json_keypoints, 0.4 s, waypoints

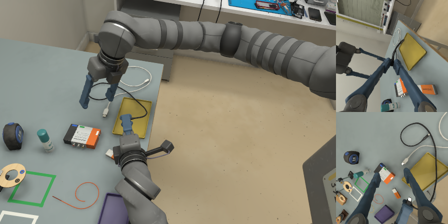R 653 -295 927, 30 8 -95, -60 -76 -25, 73. L 545 -246 911, 39 -88 -28, -21 22 -95, 9. Camera 400 174 1500, 4 -64 -77, -97 -20 11
{"right": {"points": [617.1, -303.8, 1041.2, 680.7, -259.1, 938.6, 625.0, -330.0, 915.4]}, "left": {"points": [498.5, -141.0, 945.2, 542.0, -243.3, 897.6, 547.9, -249.5, 925.2]}}

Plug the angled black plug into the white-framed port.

{"right": {"points": [634.9, -264.6, 1018.5, 700.6, -210.3, 918.3, 665.6, -310.5, 899.1]}, "left": {"points": [489.0, -142.1, 934.5, 531.4, -246.9, 892.9, 539.7, -248.9, 911.5]}}
